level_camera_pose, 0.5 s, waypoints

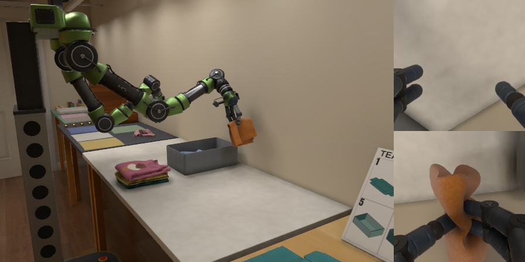R 179 288 1503, 27 96 -10, -35 20 92, 4, tips 0 -9 141, 12 11 144, -12 12 145. L -229 332 1950, 6 100 7, 22 -8 97, 79, tips 0 49 146, 12 -47 147, -12 -48 146. Base. Camera 538, -1 21 98, 100 3 0
R545572626527596490465520592004t500500500i500500500m500500500 L443583737506600507522492597079t500500500i500500500m500500500 B500500500

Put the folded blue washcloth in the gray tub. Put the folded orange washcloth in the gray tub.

R545572625527596490464519591000t500521488i500481491m500478490 Lm500500501 B502565500
